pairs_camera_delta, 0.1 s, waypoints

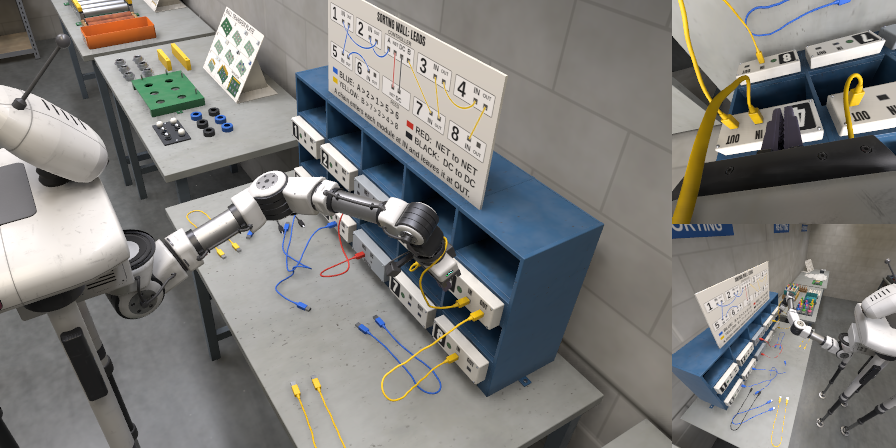R 236 130 1259, 36 59 72, -50 -54 68, 4. Base. Camera 1173, 0 -78 -62

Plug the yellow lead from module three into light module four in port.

position x=-20 y=+2 z=+14 rotation rx=+0.7 ry=-0.7 rz=+0.8 grip=+3 | base forward=+0 left=+0 turn_left=+0.0
